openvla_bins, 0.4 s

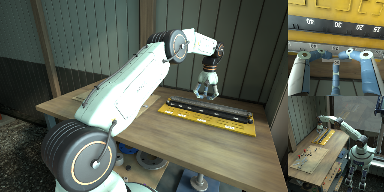R 319 11 857, 1 90 44, -61 -34 72, 22, tips 0 -19 132, 15 7 132, -18 10 132. Base. Camera 414, 0 -92 -40

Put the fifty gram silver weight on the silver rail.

168 144 119 131 145 135 13 128 128 128 128 128 128 128 128 128 128 128 128
